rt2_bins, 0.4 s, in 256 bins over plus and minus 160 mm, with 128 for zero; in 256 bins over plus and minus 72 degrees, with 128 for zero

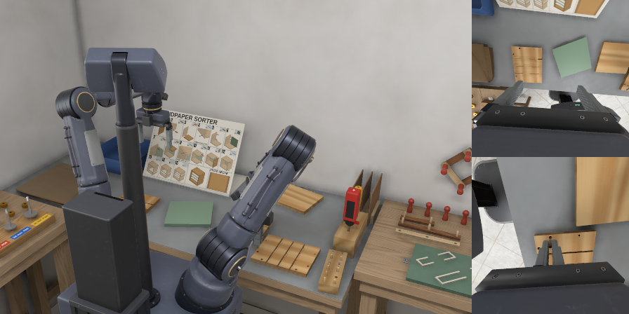R 355 -181 60, 0 0 -100, 100 0 0, 6. L 442 262 294, 0 0 -100, 0 -100 0, 110. Base. Camera -900 -705 1019, 81 39 -43, 43 -90 0

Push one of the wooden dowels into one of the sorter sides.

0 129 128 114 128 128 128 255 128 128 128 128 128 128 0 128 128 128
